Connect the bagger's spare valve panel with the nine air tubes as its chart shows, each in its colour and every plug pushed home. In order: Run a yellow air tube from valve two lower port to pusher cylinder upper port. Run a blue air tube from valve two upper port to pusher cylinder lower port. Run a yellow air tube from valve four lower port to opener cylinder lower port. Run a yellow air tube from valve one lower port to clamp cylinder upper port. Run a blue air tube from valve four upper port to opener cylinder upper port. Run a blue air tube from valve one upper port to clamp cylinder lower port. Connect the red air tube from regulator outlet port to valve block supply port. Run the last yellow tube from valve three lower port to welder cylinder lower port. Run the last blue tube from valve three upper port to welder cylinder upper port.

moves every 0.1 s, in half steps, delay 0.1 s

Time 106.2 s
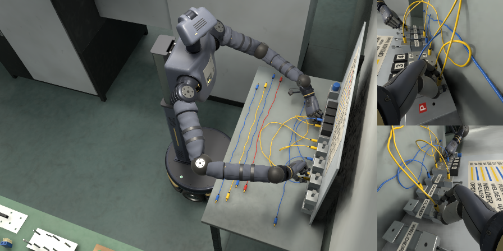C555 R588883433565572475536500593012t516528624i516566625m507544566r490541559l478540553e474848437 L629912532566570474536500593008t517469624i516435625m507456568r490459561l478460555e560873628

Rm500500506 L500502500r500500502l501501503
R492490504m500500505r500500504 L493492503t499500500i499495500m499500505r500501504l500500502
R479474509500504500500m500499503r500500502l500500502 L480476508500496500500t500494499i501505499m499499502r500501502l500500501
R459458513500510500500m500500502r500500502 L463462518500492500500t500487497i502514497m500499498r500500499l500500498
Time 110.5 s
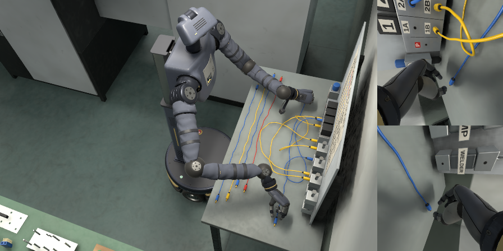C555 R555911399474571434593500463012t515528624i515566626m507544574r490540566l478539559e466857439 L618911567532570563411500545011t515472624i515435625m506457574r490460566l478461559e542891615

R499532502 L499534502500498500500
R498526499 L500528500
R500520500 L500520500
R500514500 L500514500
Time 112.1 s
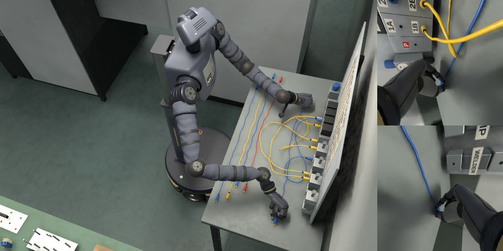C555 R554919399475571434594500465003t515533625i516559627m507544574r490540566l478539559e467860440 L618919567532570564411500545003t515466625i515440626m506457574r490460566l478461559e540893615

Rt502513495i503486494m500500497r500500497l501500497 Lt501490497i502512496m500500497r500500497l501500498
Rt501514495m500500497r500500497 Lt502484494i503515494
Rt501513496i502486495m500500497r500500497 Lm500500497l501499497
Rm500500497r500500497l501500498 Lt502484495m500500497r500500497
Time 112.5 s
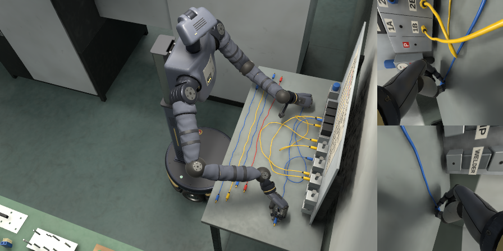C555 R554919399475571434594500465001t515535624i516558625m507544571r490540563l479539556e467860440 L618919567532570564410500545001t515465624i516442626m506457571r490460563l479461557e540893615

Rm500500497r500500497l501501498 Lt501485496i502515495m500500497l501500498
Rt501508498i501490497m500500497r500500497l500501498 Lm500500497r500500497l500500498
Rt502510497i502489496m500500497r500500497l500500498
R501498498t502511497i502487496m500500497l500500498 L500500500t502486495m500500497r499500497l500500498
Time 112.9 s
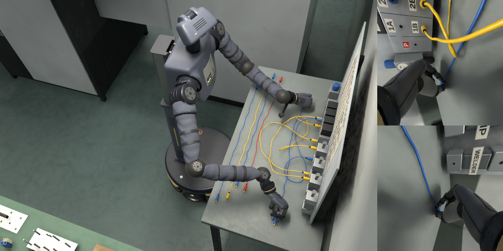C555 R554919399475571434594500465002t515534624i516558626m507544567r490540559l479540554e467860440 L618919567532570564410500545001t515465624i516441626m506456568r491460560l479460554e540893615

R501496498t502513496i502486495m500500497r500501498l500501498 L500498500
Rt502511497i502488496m500500497l500501498 Lt502488496i502513495m500500497r500499497l500499498
Rt501507498i501493497m500501498 Lt501492497i501509497m500500497r500499498l500499498
Rt501505499i501495498r499502499 Lt501493498i501507498m500499498
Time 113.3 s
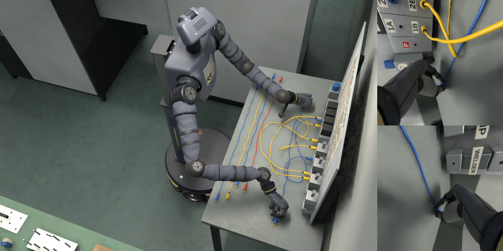C555 R554919399475571434594500465002t515534624i516557625m507544563r490541557l479541551e467860440 L618919567532570564410500545001t515465624i516442626m507456565r490459557l479459552e540893615

Rm500500501r499502500 Lr500498500
R500494500l500500501 L502494501m500500501l500500501
R500474503r500500501e497482490 L500474500500502500500m500500501
R501450506500496500500 L498452496500504500500
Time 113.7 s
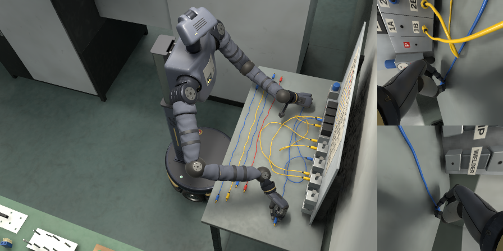C555 R555916399475571434594500465003t515533624i516558625m507544564r490542557l478541552e466858439 L618917567532570564411500545002t515465624i516441626m507456565r490458557l478459552e540892615

R503434517500484500500 L492436487500514500500
R506428526500472500500 L486428478500526500500
R507428535500466500500t501507498i501493498m500500501 L482430470500532500500
R508432540500464500500t501508498i501492498m499500500r500500499 L480436466500534500500
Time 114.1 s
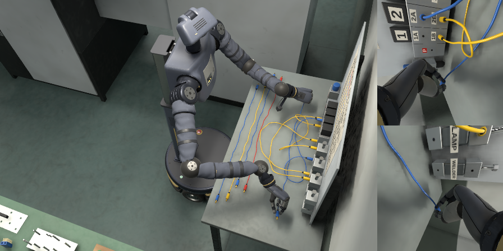C555 R556901404488570430599500483002t515533624i516558625m507544564r490542558l478541552e460850436 L616902562543570557420500560002t515465624i516441626m507456565r490457557l478459552e543891617

R507440542500462500500t501510497i501491497m500500499r500501499l500500499 L477448464500536500500
R506444546500462500500t501511496i501489496r500501498 L472456460500536500500
R504446552500464500500t501512496i502488495m500501499l500501499 L469462458500536500500
R503450554500464500500t502513496i503486495 L467468457500536500500e511490508
